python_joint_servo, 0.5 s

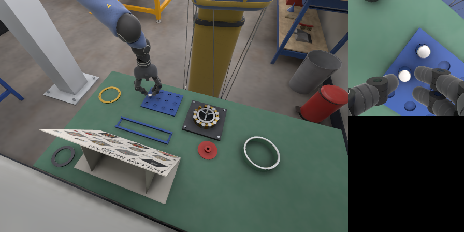R joints 82 64 -119 127 -61 -24 37, 470 -370 57, 0 1 -100, -35 94 1, 20, tips 0 -22 176, 15 21 178, -15 20 178. Torso joints 913. Base. Camera 1048 -173 707, -56 -6 -83, -11 99 0
arm.servo_j([1.434, 1.126, -2.084, 2.214, -1.064, -0.412, 0.638])
arm.gripper.move(0.020)
arm.move_thumb(0.000, -0.022, 0.176)
arm.move_index(0.015, 0.021, 0.178)
arm.move_middle(-0.015, 0.020, 0.178)
torso.move(0.913)
base.move(0.000, 0.000, 0.000)

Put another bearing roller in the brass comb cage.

arm.servo_j([1.430, 1.137, -2.084, 2.210, -1.060, -0.417, 0.627])
